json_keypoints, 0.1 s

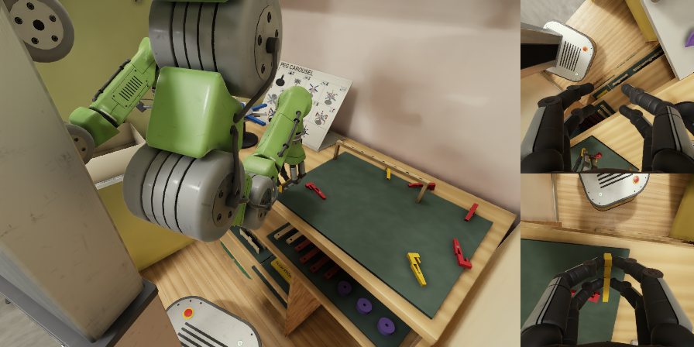R 406 -176 68, 0 1 -100, 30 95 1, 8, tips 19 -10 147, 18 13 147, -18 10 146, -18 -13 147. L 337 171 157, 3 -5 -100, 91 41 0, 39, tips 18 27 147, 18 -27 146, -18 -27 147, -18 27 146. Base. Camera -183 -374 558, 72 35 -60, 44 -90 0
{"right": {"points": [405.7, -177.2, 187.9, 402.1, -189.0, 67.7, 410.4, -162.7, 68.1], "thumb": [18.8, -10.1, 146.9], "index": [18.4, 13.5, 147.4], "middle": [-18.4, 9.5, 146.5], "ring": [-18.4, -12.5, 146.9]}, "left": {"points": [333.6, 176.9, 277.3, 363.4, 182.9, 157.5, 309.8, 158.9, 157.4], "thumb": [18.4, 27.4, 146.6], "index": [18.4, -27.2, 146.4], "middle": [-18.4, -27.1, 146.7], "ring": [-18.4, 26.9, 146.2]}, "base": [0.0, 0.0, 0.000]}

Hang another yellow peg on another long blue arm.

{"right": {"points": [454.9, -208.2, 195.5, 451.2, -217.0, 75.5, 458.3, -198.3, 75.5], "thumb": [18.8, -5.6, 145.3], "index": [18.4, 7.6, 145.1], "middle": [-18.4, 6.1, 145.0], "ring": [-18.4, -7.2, 145.0]}, "left": {"points": [334.2, 176.9, 277.1, 363.9, 182.8, 157.3, 310.2, 158.8, 157.2], "thumb": [18.4, 28.3, 146.0], "index": [18.4, -27.3, 146.4], "middle": [-18.4, -27.5, 146.6], "ring": [-18.4, 27.2, 146.3]}, "base": [0.0, 0.1, 0.000]}
